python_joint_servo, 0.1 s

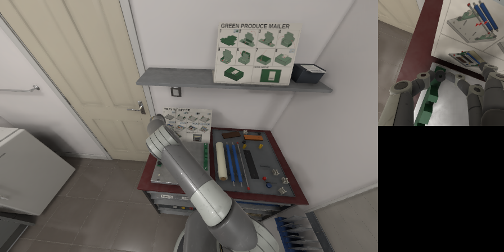R joints -53 65 -28 66 11 48 85, 686 429 79, 28 1 -96, 32 -94 8, 23, tips 0 -26 176, 30 97 175, 0 21 177, -30 96 175. Torso joints 838. Base. Camera 22 165 891, 72 7 -69, 10 -99 0
arm.servo_j([-0.926, 1.134, -0.495, 1.155, 0.184, 0.830, 1.488])
arm.gripper.move(0.023)
arm.move_thumb(0.000, -0.026, 0.176)
arm.move_index(0.030, 0.097, 0.175)
arm.move_middle(0.000, 0.021, 0.177)
arm.move_ring(-0.030, 0.096, 0.175)
torso.move(0.838)
base.move(0.000, 0.000, 0.000)

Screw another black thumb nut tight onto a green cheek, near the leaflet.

arm.servo_j([-0.916, 1.139, -0.486, 1.142, 0.187, 0.839, 1.480])
arm.gripper.move(0.008)
arm.move_thumb(0.000, -0.021, 0.174)
arm.move_middle(0.000, 0.015, 0.175)
arm.move_ring(-0.030, 0.098, 0.175)
